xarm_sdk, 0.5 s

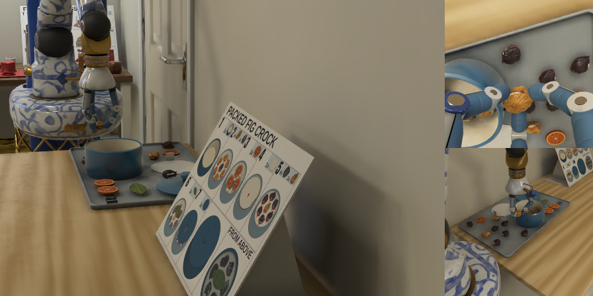R 440 79 913, -1 0 -100, -70 71 1, 24, tips 0 -19 147, 18 10 146, -18 11 146. Base. Camera 2337 -142 1341, -93 27 -25, 28 96 1
arm.set_servo_cartesian([439.9, 79.1, 912.9, 179.6, -0.7, -135.2])
arm.set_gripper_position(145)
arm.move_thumb(0.0, -19.3, 146.5)
arm.move_index(17.5, 10.2, 146.2)
arm.move_middle(-17.9, 10.6, 146.4)
base.move(0.0, 0.0, 0.0)

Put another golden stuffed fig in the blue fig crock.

arm.set_servo_cartesian([541.4, 103.0, 899.1, 179.7, -0.3, -122.0])
arm.set_gripper_position(54)
arm.move_thumb(0.0, -14.9, 145.3)
arm.move_index(13.1, 7.5, 144.1)
arm.move_middle(-12.7, 7.2, 144.1)
base.move(-0.1, -0.1, 0.0)
